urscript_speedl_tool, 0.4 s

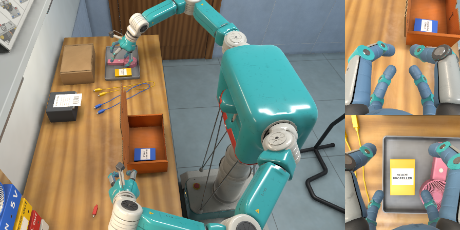R -237 850 1119, -51 86 -7, 49 36 80, 89, tips 0 -52 123, 51 0 123, 0 51 123, -51 0 123. L -126 781 418, -17 59 79, 61 -57 55, 31, tips 0 22 123, 23 0 123, 0 -22 123, -23 0 123. Base. Camera 958, 2 75 66, 100 -3 0

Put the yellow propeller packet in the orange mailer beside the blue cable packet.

speedl(in_tool([-0.025, 0.028, 0.141, 0.00, 0.00, 0.00]), a=5) # right
rq_move(74) # right
set_thumb([0.000, 0.000, 0.000]) # right
set_index([0.000, 0.000, 0.000]) # right
set_middle([0.000, 0.000, 0.000]) # right
set_ring([0.000, 0.000, 0.000]) # right
speedl(in_tool([0.000, 0.000, 0.000, 0.00, 0.00, 0.00]), a=5) # left
rq_move(191) # left
set_thumb([0.000, 0.000, 0.000]) # left
set_index([0.000, 0.000, 0.000]) # left
set_middle([0.000, 0.000, 0.000]) # left
set_ring([0.000, 0.000, 0.000]) # left
set_base([0.000, 0.000, 0.000])
